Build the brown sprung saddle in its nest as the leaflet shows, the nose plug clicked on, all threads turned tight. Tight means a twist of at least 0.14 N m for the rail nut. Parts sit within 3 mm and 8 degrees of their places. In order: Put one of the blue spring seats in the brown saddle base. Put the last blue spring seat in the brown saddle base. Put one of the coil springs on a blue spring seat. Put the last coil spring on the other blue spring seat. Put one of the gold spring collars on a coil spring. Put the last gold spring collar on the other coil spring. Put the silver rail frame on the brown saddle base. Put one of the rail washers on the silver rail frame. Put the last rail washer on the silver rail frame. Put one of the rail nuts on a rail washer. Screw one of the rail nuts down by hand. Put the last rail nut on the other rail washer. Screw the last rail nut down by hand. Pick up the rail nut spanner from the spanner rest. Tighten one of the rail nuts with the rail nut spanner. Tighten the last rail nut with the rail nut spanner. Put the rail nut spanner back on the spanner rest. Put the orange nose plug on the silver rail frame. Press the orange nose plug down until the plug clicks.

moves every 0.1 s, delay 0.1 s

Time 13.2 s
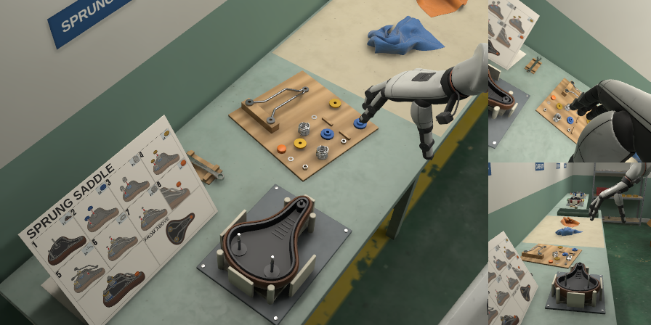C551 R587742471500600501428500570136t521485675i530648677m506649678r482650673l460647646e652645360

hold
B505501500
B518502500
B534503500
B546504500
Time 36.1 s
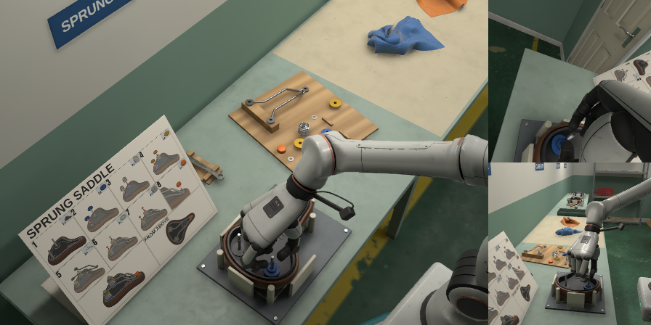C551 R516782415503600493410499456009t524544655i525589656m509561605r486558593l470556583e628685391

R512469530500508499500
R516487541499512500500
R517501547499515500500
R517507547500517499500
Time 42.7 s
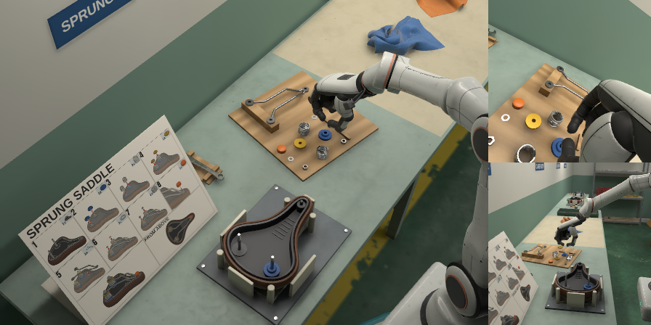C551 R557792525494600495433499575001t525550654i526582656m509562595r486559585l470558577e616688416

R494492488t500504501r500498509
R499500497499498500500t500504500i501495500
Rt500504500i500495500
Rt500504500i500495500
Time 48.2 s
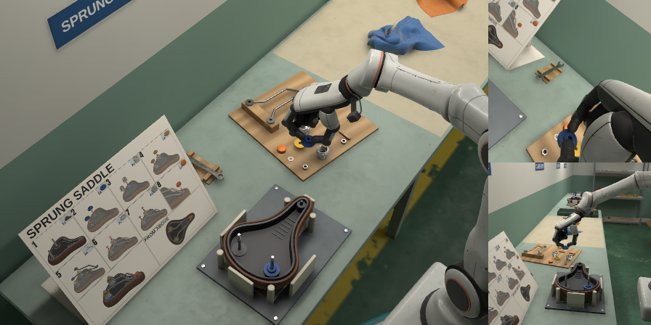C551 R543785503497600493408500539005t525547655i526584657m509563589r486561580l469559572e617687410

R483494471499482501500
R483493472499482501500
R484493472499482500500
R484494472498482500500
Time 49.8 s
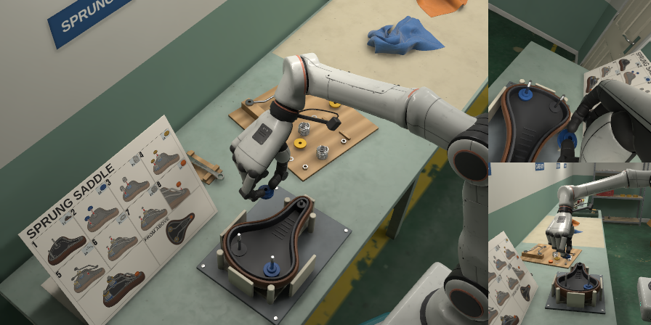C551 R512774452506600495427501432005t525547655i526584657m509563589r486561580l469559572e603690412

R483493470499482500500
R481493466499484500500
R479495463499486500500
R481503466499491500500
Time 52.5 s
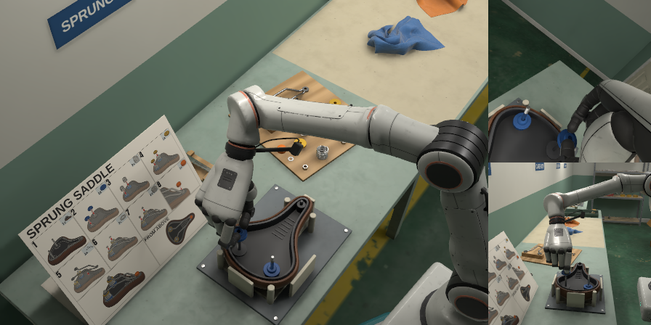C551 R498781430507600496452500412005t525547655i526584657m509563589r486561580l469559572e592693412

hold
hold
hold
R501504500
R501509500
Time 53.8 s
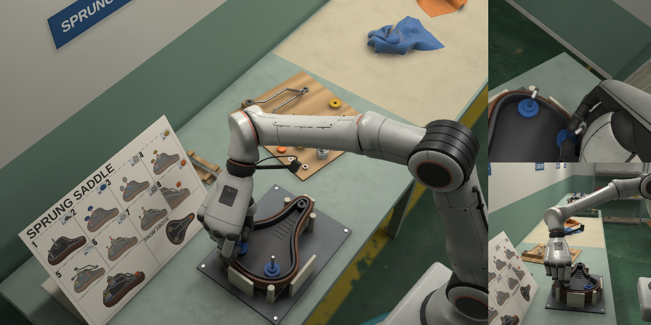C551 R498795430507600496452500412004t525548654i526584657m509563589r486561580l469559572e589695414

hold
Rt500503499i500496498
Rt500501500i500499500
Rt500499500i500501500
Rt500498500i500502500
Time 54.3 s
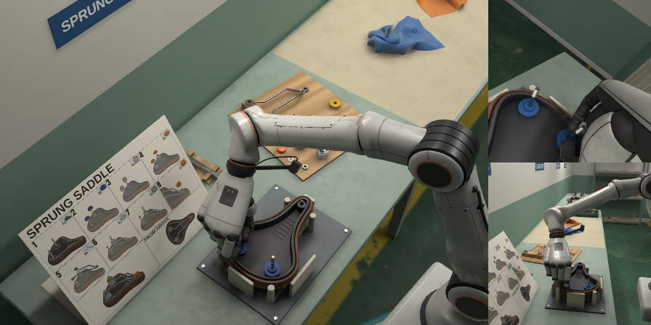C551 R498795430507600496452500412004t525548655i525584657m509563589r486561580l469559572e589695414

hold
Rt500499500i500502500m500499506r500497504l500500504
Rm500499508r500497509l500499505
Rm500500508r500499507l502496506
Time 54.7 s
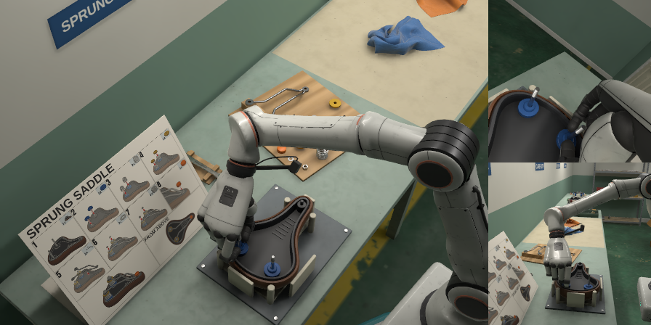C551 R498795430507600496452500412007t525546655i525586657m509563591r486560581l469559573e589695414

Rm500500508r500499504l501497506
Rm500499508r500500503l500500504
Rm500499505r500500503l500501504
R501497500t500498500i499503500m500500503r500500503l501500503
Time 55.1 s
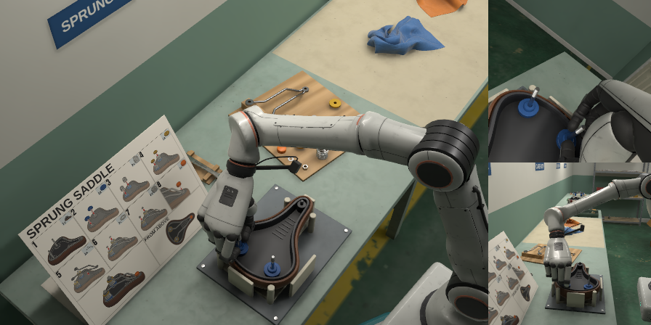C551 R498795430507600496452500412007t524546654i525587657m509562604r486558589l469556581e589695414

R501490500t500492500i499508499r500500503
R501481500t499489501i498510499
R502468500i499508500r500499502
R503459502t499496500
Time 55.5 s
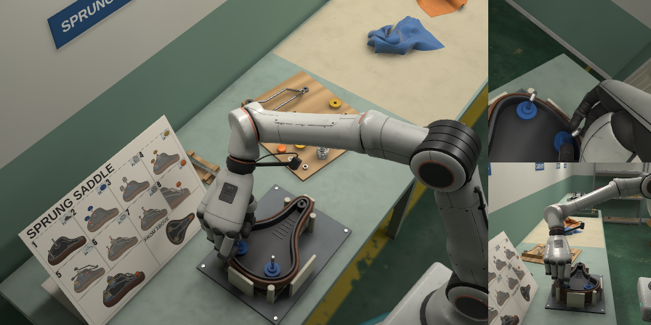C551 R498789430507600496452500412020t524537655i524596656m509562605r486558593l470556584e591694413

R507456512500505500500
R511463523500510500500
R514479530500514500500
R514495530500517500500
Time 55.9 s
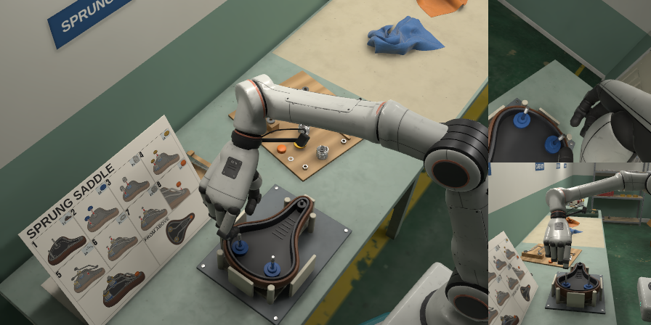C551 R501773435506600496446500416023t523535655i524598656m509562605r486557594l470556584e596692412

R514503529500519500500
R513504527501519500500
R513504525501518500500
R513504525502518500500
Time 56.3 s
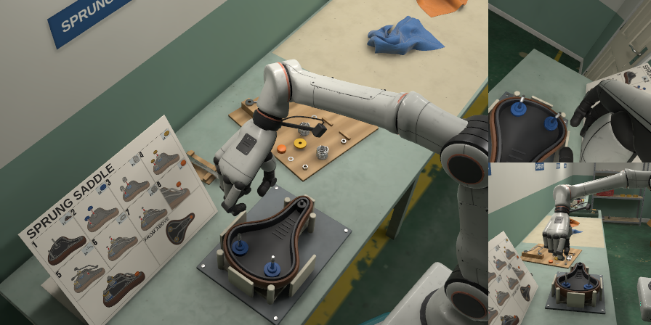C551 R506773447504600494425500434023t523535655i524598656m509562605r486557594l470556584e602690411

R513505526502518501500
R512504526502518501500
R513504525501519500500
R512504525502519500500
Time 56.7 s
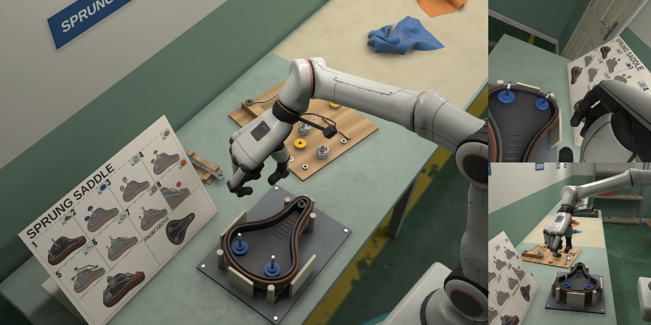C551 R512775460502600494408500460023t523535655i524598656m509562605r486557594l470556584e609688409

R512505525502518500500
R512504526502518501500
R512504525502518501500
R512504525502518500500
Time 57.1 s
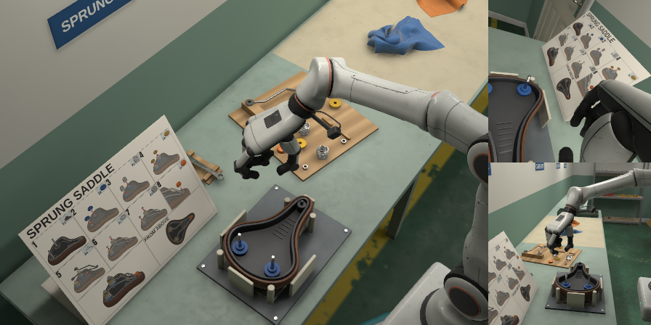C551 R516777470501600494401500484023t523535655i524598656m509562605r486557594l470556584e612687407

R512504525502519500500
R512505525502519500500
R512504525502518499500
R512504526502518499500
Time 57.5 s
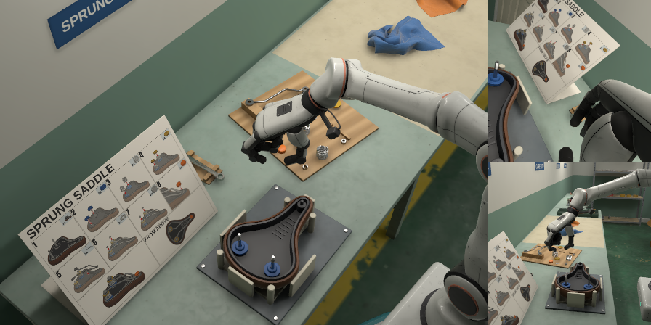C551 R522780483499600496401500516023t523535655i524598656m509562605r486557594l470556584e615686405

R512504525502519500500
R512504525502519500500
R512504525502518499500
R511505526502518499500
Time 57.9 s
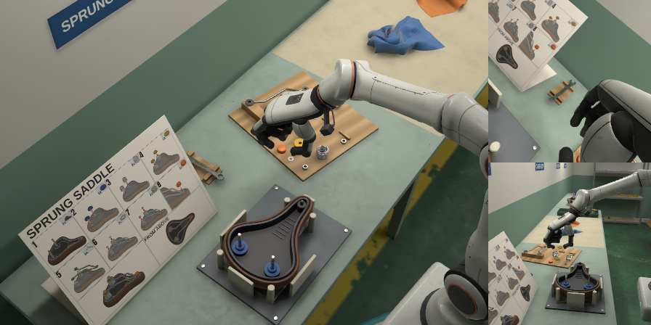C551 R527781494498600497410500543023t523535655i524598656m509562605r486557594l470556584e616686405

R511505525502519499500
R512505525502519499500
R512504525502518499500
R512504526502518499500
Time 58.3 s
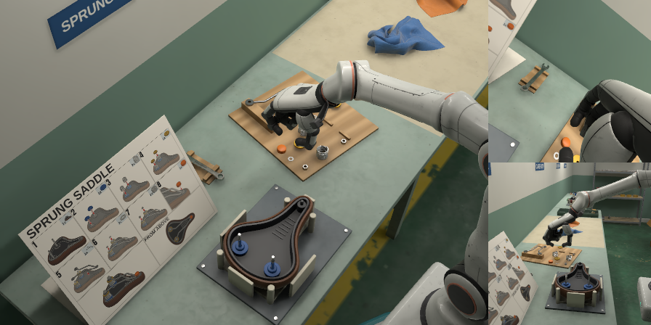C551 R532783504498600498424500565023t523535655i524598656m509562605r486557594l470556584e615686406

R511504526502519499500
R511505526502519498500
R512505529502518498500
R514506532501517499500
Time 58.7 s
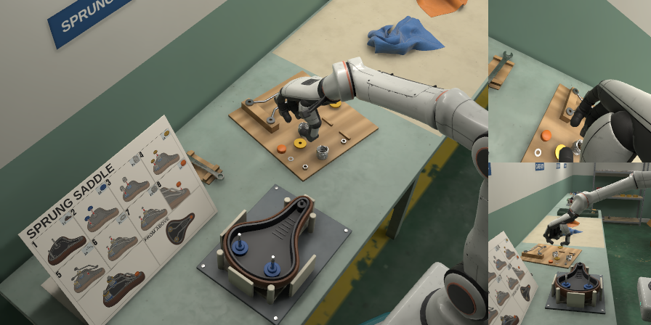C551 R537786517499600499447500585023t523535655i524598656m509562605r486557594l470556584e613688411

R516509536501514499500
R517512537501509498500
R512515526501504499500
R507516513
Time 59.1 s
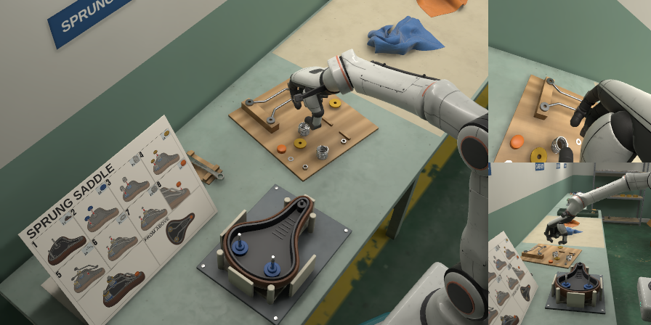C551 R544790532500600499463501593023t523535655i524598656m509562605r486557594l470556584e609690420

R502510504502500499500
hold
hold
R501499499
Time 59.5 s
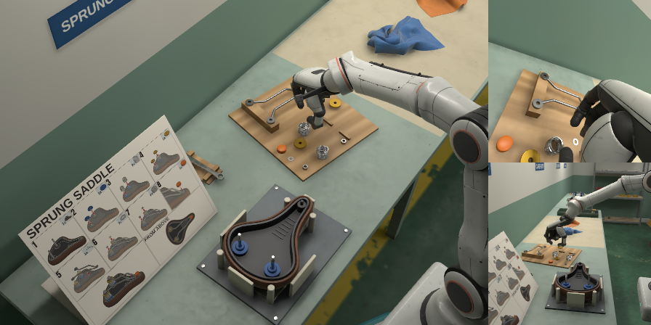C551 R545794534500600500464500593023t523535655i524598656m509562605r486557594l470556584e608691421

hold
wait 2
R500499498
hold
hold
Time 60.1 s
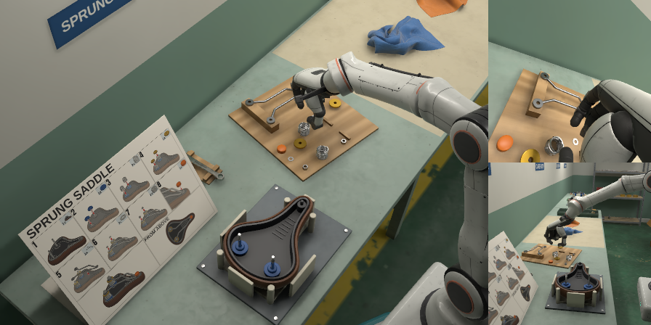C551 R545794534500600500464500593023t523535655i524598656m509562605r486557594l470556584e608691421

hold
R501504500
R501511501
R501518501
R500522501
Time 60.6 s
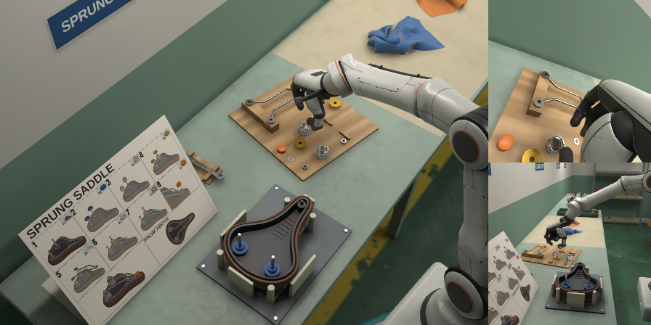C551 R545796534500600500464500593023t523535655i524598656m509562605r486557594l470556584e608691422

R500523500
R500521500
R501516499
R501509499
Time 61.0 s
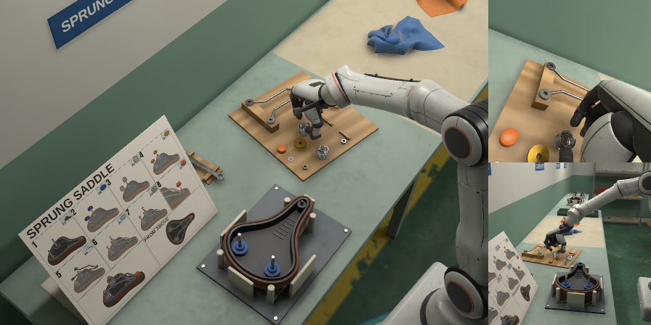C551 R545807535501600500464501593023t523535655i524598656m509562605r486557594l470556584e605694426

hold
R501500500
hold
hold
Rt501506500i500497500
